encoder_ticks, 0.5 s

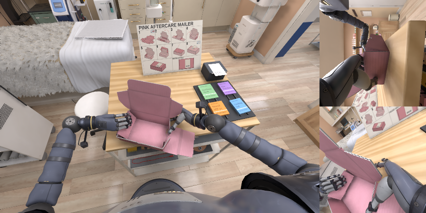R joints 4 48 -35 119 50 -29 76, 434 -87 938, -1 91 -42, 96 -11 -27, 96, tips -1 -25 115, 24 114 121, 4 153 102, -13 131 104, -27 70 109. L joints 6 25 -8 96 100 -77 -131, 461 111 920, 53 -65 -55, 57 75 -34, 23, tips 15 -33 122, 21 -74 125, 4 -68 125, -13 -70 122, -28 -72 109. Torso joints 780. Base. Head -8 54. Camera 122 -10 1481, 58 -8 -81, -14 -99 0
2089,2600,1647,3400,2615,1715,2917,96,-1,-25,115,24,114,121,4,153,102,-13,131,104,-27,70,109,2111,2328,1952,3138,3183,1171,555,23,15,-33,122,21,-74,125,4,-68,125,-13,-70,122,-28,-72,109,780,0,0,2048,1956,2663

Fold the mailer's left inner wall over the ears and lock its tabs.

2089,2599,1647,3399,2615,1714,2917,96,-2,-25,115,25,125,114,4,153,102,-12,131,104,-27,70,109,2112,2328,1952,3136,3183,1171,554,31,15,-23,124,21,-76,125,4,-72,125,-13,-72,122,-28,-74,109,780,0,0,2048,1956,2663
